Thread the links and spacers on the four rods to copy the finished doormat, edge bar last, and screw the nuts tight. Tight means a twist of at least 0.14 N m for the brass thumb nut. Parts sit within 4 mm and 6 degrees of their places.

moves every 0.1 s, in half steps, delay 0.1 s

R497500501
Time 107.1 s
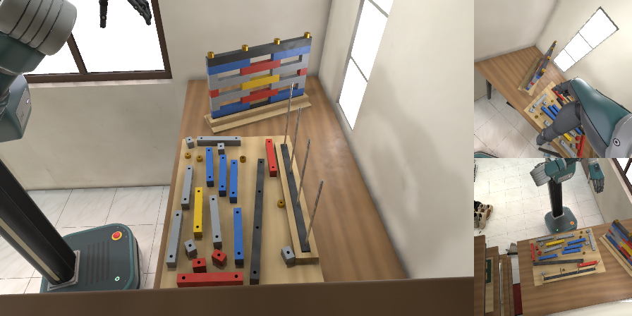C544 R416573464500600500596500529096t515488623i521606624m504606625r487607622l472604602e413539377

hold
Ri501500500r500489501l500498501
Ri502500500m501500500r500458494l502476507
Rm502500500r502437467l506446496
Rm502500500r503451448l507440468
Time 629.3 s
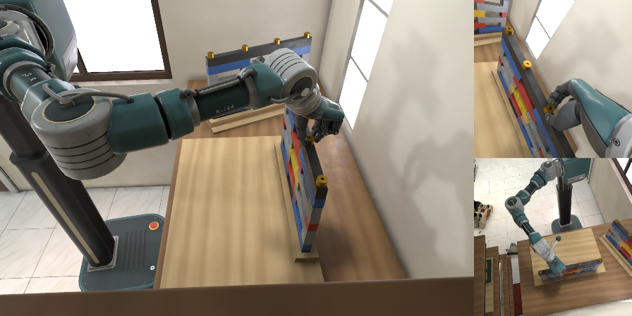C544 R534609383501600501581499559016t515531624i523563625m507561626r490540566l479539560e440563331

Rt502520493
Rt502521492i498489496m499491495r500500497l501500497
Rr500500497l501501497
R496498503500504500500m500491496
R496498503500514500500r500500497l500500498
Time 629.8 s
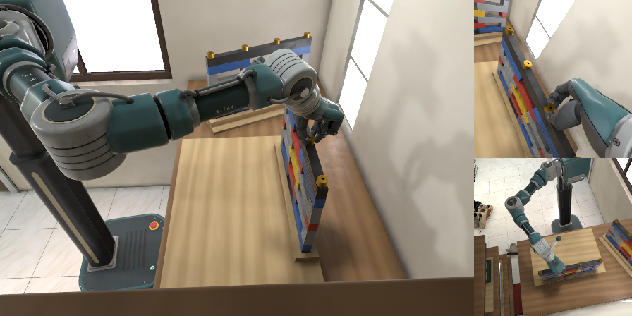C544 R534609383501600501581499558013t514533624i523563625m506560624r490540561l479539555e440563331

R496498503500522500500l500500498
R497498501500524500500t503520493r500501497l500500498
R497498501500524500500
R497498501498524499500t505520493r500501498l500501499
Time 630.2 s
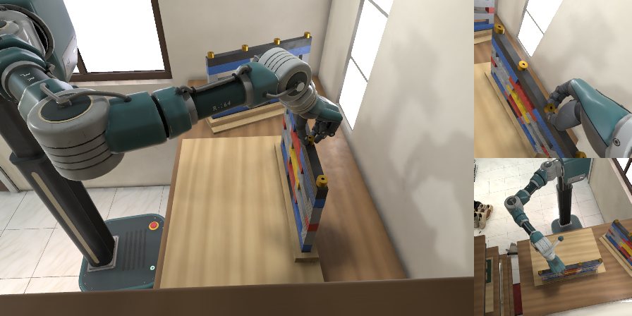C544 R533609383500600501589499546013t513534624i523562625m506560625r490541558l479540553e439562331

R497498501498524499500t506522492r500501499l500501499
R497498501500526500500t507524491i498487496m500489495r500501499l500501499
R496496503500522500500t507521492i498489496m500491495l500501499e501492503
Rt507520493m499491496r500501499l500501499
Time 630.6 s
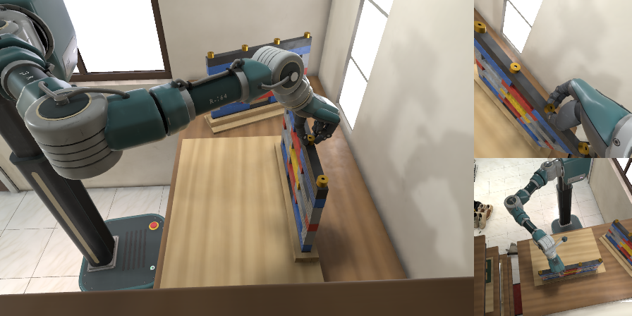C544 R533609383501600501596499530012t512534623i524562625m507560625r490542557l478541551e439561330

Rt507522492i498487496m499490496
Rt508525490i498486495m499489495
Rt509528487i497485494m500488494
R496498503t509528488i497484494r499501500
hold
R496496503500508500500
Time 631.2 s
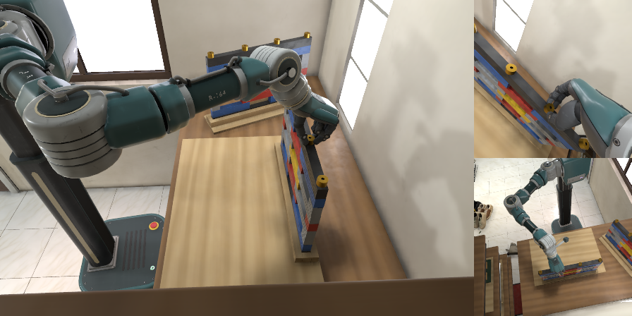C544 R533609382501600501596499527011t512535623i525562625m507559624r490543556l478542551e439560330

R498496504500514500500
R498496504500518500500t509526489i496485495m498489495
R496496503500518500500i496485494
R496496503500514500500t511528487m499488494
